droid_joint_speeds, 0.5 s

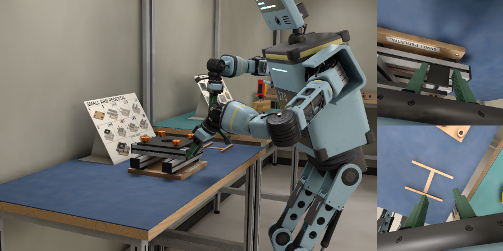R joints 127 96 -106 129 -93 90 31, 325 -443 201, 7 0 -100, 4 -100 1, 48. L joints 75 38 -72 110 44 -67 36, 520 95 95, 47 -31 -83, 56 83 0, 47. Torso joints 465. Base. Camera 823 1861 525, -16 -97 -17, -99 16 1

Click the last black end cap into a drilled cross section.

[-0.25, -0.18, -0.10, -0.55, -0.62, -0.84, 0.47, 0.57, 0.07, 0.07, 0.06, 0.17, 0.12, -0.25, 0.11, 0.56, 0.000, 0.000, 0.000, 0.000]
